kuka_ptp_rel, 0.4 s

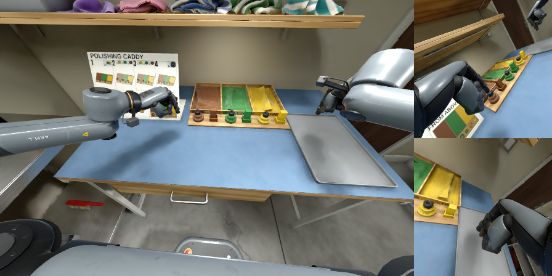R joints 119 105 -121 130 59 -65 82, 552 -366 992, 8 -5 -100, 89 -45 10, 0, tips 23 43 81, 23 47 124, 6 44 75, -13 40 67. L joints 55 103 -70 131 6 -1 92, 535 158 979, 34 -39 -86, -71 49 -51, 0, tips 23 -44 81, 24 -48 124, 6 -44 75, -13 -40 67. Torso joints 545. Base. Head 5 49. Camera 128 6 1298, 66 5 -75, 8 -100 0

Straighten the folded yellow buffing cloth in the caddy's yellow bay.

R: PTP_REL {A1 0.01, A2 0.05, A3 0.01, A4 0.04, A5 -0.01, A6 -0.02, A7 -0.01}
L: PTP_REL {A1 -0.07, A2 0.04, A3 0.08, A4 0.04, A5 -0.02, A6 0.00, A7 0.02}
L: GRIP(84.0)
L: SET_thumb({thumb_x -5.7, thumb_y 53.0, thumb_z 39.6})
L: SET_index({index_x 4.5, index_y -51.0, index_z -0.6})
L: SET_middle({middle_x 0.0, middle_y -55.0, middle_z 48.2})
L: SET_ring({ring_x -3.5, ring_y -49.7, ring_z 54.5})
